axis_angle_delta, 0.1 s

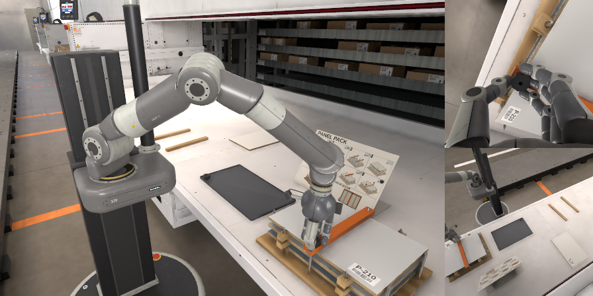R 493 469 717, 0 0 -100, -45 89 0, 31, tips 0 -25 176, 30 10 175, 0 30 179, -30 12 175. Base. Camera 958 -152 1342, -78 49 -39, 54 84 -1

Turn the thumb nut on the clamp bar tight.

position: -0.1 0.2 0.1; rotation: -0.01 -0.01 -1.00 26.0; gripper: 1.7; thumb: 0.0 2.0 -0.9; index: 0.0 -0.3 -0.1; middle: 0.0 -1.7 -0.5; ring: 0.0 -0.3 -0.1
base: 0.0 0.0 0.0
